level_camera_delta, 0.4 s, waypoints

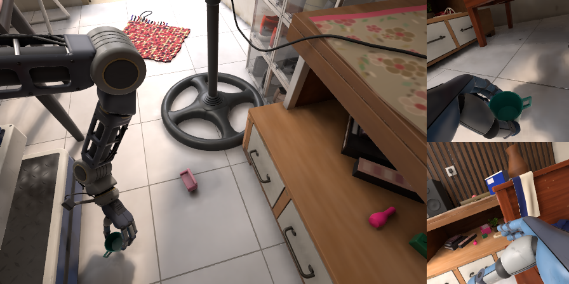R -59 297 -142, 33 29 90, 94 -13 -31, 81, tips 13 -10 103, 18 89 104, 3 90 105, -11 90 102. L -271 693 160, -20 81 -55, -92 5 40, 45, tips 12 -9 105, 18 -68 106, 3 -65 105, -10 -61 102. Camera 748, 0 81 59, 100 0 0

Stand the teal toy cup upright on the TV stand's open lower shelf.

R500499500 L560440510500477500485t500493500i500506500m500502500r500501500
